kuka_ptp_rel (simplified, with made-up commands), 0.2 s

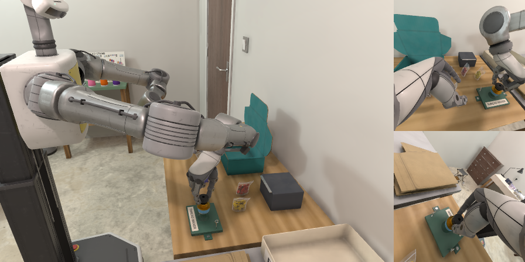R joints 70 67 -87 93 -81 103 15, 474 -359 95, 1 0 -100, -91 -41 0, 16, tips 15 28 134, 16 72 136, 7 49 67, -11 47 60. L joints 70 27 -90 127 12 -73 138, 472 -169 162, -3 -63 -78, -100 5 0, 24, tips 14 -23 134, 17 -79 135, 7 -47 80, -11 -44 71. Torso joints 725. Base. Camera 260 -990 636, 27 87 -42, 95 -30 -1

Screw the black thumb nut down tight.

R: PTP_REL {A1 2.31, A2 -0.52, A3 -1.55, A4 5.98, A5 -9.27, A6 1.32, A7 -12.40}
R: GRIP(16.4)
R: SET_thumb({thumb_x -0.2, thumb_y -1.2, thumb_z 0.4})
R: SET_index({index_x -0.1, index_y 1.6, index_z -0.2})
L: PTP_REL {A1 -0.02, A2 0.08, A3 0.01, A4 0.09, A5 -0.03, A6 0.01, A7 0.01}
L: GRIP(23.4)
